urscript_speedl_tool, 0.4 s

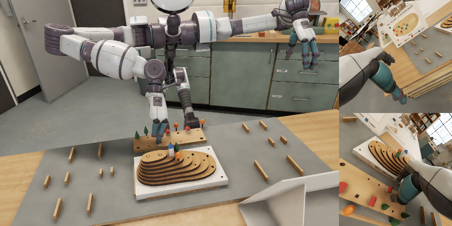R -78 544 744, -17 99 -2, 10 0 -100, 20, tips 21 30 153, 22 86 155, 9 54 93. L 543 352 990, 0 100 0, -15 0 99, 119, tips 21 14 152, 30 -130 154, 6 -130 154. Base. Camera 1393, -3 51 86, 100 6 0

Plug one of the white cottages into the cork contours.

speedl(in_tool([0.018, -0.001, 0.039, -0.01, -0.02, 0.00]), a=5) # right
rq_move(210) # right
set_thumb([0.000, 0.000, 0.000]) # right
set_index([0.000, 0.000, 0.000]) # right
set_middle([0.000, 0.000, 0.000]) # right
speedl(in_tool([0.000, 0.000, 0.000, 0.00, 0.00, 0.00]), a=5) # left
rq_move(0) # left
set_thumb([0.000, 0.000, 0.000]) # left
set_index([0.000, 0.000, 0.000]) # left
set_middle([0.000, 0.000, 0.000]) # left
set_base([0.000, 0.000, 0.000])
